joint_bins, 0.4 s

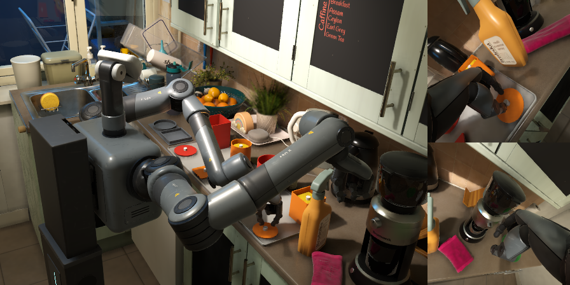R joints 102 133 -80 99 -88 81 -158, 401 -551 1215, 0 0 -100, 82 -57 0, 8, tips 17 29 123, 25 63 125, 6 44 75, -13 41 66. L joints 108 10 -96 100 59 -61 99, 430 -265 955, 0 0 -100, -89 46 0, 8, tips 17 -29 124, 25 -64 125, 6 -43 75, -13 -40 66. Torso joints 636. Base. Camera -444 -1088 1826, 55 70 -45, 80 -60 4

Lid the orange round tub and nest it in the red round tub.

128 127 129 127 128 129 128 20 128 128 128 128 128 128 128 128 128 128 128 128 129 129 123 132 125 131 134 22 128 128 128 128 128 128 128 128 128 128 128 128 127 128 128 128
